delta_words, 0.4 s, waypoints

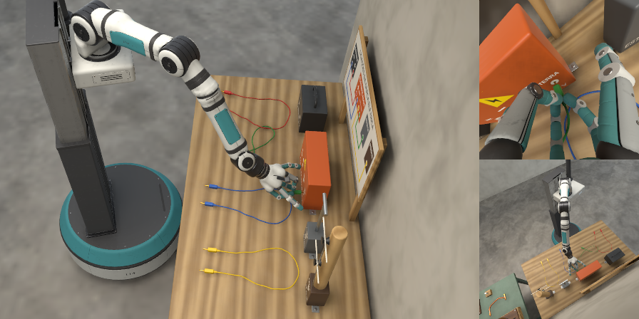R 265 1526 1057, 76 65 -3, -65 76 3, 5, tips 0 -4 137, 89 -29 145, 12 6 142, -13 6 142, -89 -29 145. Base. Camera 1600, 4 79 61, 100 -5 0

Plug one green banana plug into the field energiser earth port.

R left 7 down 1 away 1 tipaway 0 open 11t500486510i524492484m498508505r502508504l476492484 B500500500
